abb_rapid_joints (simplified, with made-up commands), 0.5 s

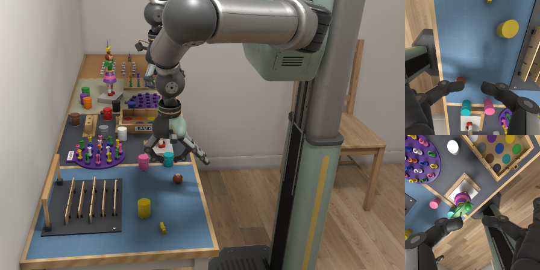R joints 117 31 -116 131 -68 14 -43, 382 -137 226, -5 -3 -100, -66 -75 6, 28, tips 0 -24 129, 23 97 133, 0 22 130, -23 99 132. L joints 103 35 -125 129 -62 -8 -4, 378 167 112, 0 -1 -100, 100 -3 0, 24, tips 0 22 129, 23 -103 129, 0 -20 130, -23 -100 132. Torso joints 793. Base. Camera 479 1218 723, -16 -88 -44, -99 16 5
T_ROB_R: MoveAbsJ [117.1,31.4,-115.6,130.6,-68.4,13.7,-43.1], v10, fine, tool0;
T_ROB_R: g_MoveTo 27.9;
T_ROB_R: Set_thumb [0.0,-23.6,128.6];
T_ROB_R: Set_index [23.0,97.1,133.4];
T_ROB_R: Set_middle [0.0,22.0,130.2];
T_ROB_R: Set_ring [-23.0,98.8,132.3];
T_ROB_L: MoveAbsJ [103.0,35.3,-124.6,128.7,-61.9,-7.8,-3.7], v10, fine, tool0;
T_ROB_L: g_MoveTo 24.3;
T_ROB_L: Set_thumb [0.0,22.1,128.9];
T_ROB_L: Set_index [23.0,-103.1,128.5];
T_ROB_L: Set_middle [0.0,-19.9,130.3];
T_ROB_L: Set_ring [-23.0,-99.6,131.8];
Set_torso [793.2];
Set_base [0.0,0.0,0.0];

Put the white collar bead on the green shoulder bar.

T_ROB_R: MoveAbsJ [119.5,51.0,-124.0,128.7,-72.9,10.8,-49.8], v300, fine, tool0;
T_ROB_R: Set_thumb [0.0,-23.3,128.8];
T_ROB_R: Set_index [23.0,102.1,129.4];
T_ROB_R: Set_middle [0.0,22.3,130.1];
T_ROB_R: Set_ring [-23.0,102.1,129.0];
T_ROB_L: MoveAbsJ [103.0,35.4,-124.6,128.7,-61.9,-7.8,-3.7], v10, fine, tool0;
T_ROB_L: g_MoveTo 24.2;
T_ROB_L: Set_thumb [0.0,22.4,129.0];
T_ROB_L: Set_index [23.0,-103.6,128.9];
T_ROB_L: Set_middle [0.0,-19.7,130.3];
T_ROB_L: Set_ring [-23.0,-103.1,128.3];
Set_base [0.0,0.1,0.0];
